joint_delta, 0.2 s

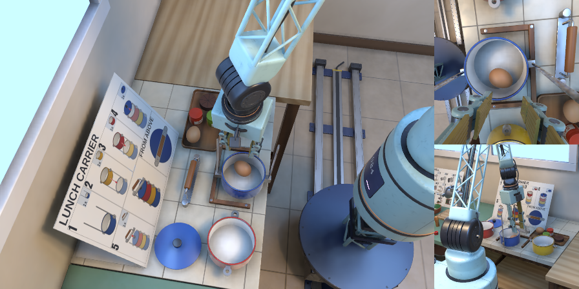R joints -10 30 134 -24 21 -44, 544 38 951, -4 -16 -99, 97 -22 0, 54. Torso joints 156. Camera 542 559 1836, 7 -50 -86, -99 -15 1

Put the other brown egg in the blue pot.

R548521447586518455499
